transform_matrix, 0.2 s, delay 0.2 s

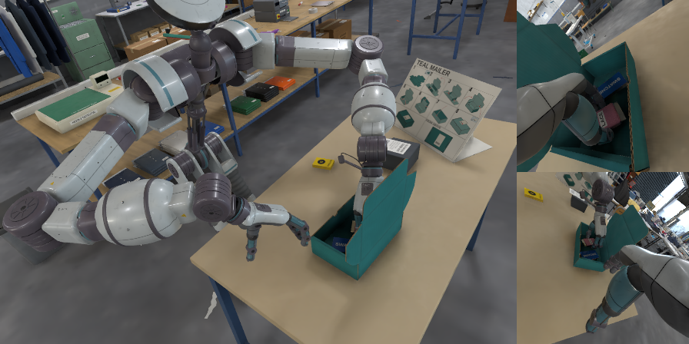R 610 -283 993, 8 -5 -100, 50 87 0, 119, tips 21 -14 152, 30 130 153, 6 130 155. L 694 39 830, 8 3 -100, -39 92 0, 49, tips 21 -19 153, 30 -89 154, 6 -89 154. Base. Camera 1049 -662 1673, -61 52 -60, 73 67 -17
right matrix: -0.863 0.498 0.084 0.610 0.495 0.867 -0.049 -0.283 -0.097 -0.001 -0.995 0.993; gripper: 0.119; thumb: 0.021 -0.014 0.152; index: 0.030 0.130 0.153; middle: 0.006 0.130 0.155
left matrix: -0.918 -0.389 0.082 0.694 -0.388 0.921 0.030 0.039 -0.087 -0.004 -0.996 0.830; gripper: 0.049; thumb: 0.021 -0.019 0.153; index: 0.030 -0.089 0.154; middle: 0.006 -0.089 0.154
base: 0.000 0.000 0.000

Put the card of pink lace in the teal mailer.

right matrix: -0.863 0.498 0.084 0.610 0.495 0.867 -0.049 -0.283 -0.097 0.000 -0.995 0.993
left matrix: -0.917 -0.389 0.083 0.694 -0.388 0.921 0.030 0.039 -0.088 -0.005 -0.996 0.825; gripper: 0.034; thumb: 0.022 -0.035 0.151; index: 0.030 -0.080 0.153; middle: 0.006 -0.084 0.153
